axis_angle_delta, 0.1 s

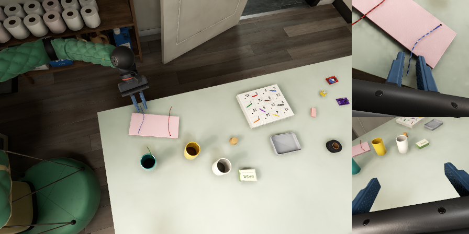R 704 -470 215, 66 61 -44, 71 -69 10, 110. L 708 123 23, 6 -71 -70, -100 -8 0, 21. Camera 690 -238 778, 17 34 -93, 94 -34 5

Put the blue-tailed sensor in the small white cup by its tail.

right position: 0.0 0.0 0.0; rotation: -0.66 -0.75 -0.01 0.1
left position: 0.0 0.0 -0.4
